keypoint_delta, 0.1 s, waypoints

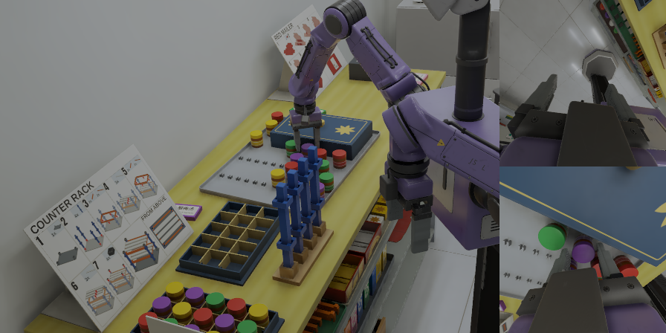R 85 977 1829, 0 100 0, 99 0 12, 52. L 210 688 935, 0 100 0, -21 0 98, 94. Base. Camera 1035, -5 49 87, 99 11 0

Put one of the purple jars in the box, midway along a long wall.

R499507499502500501502499501 L500500500499500499501500499 B500500500
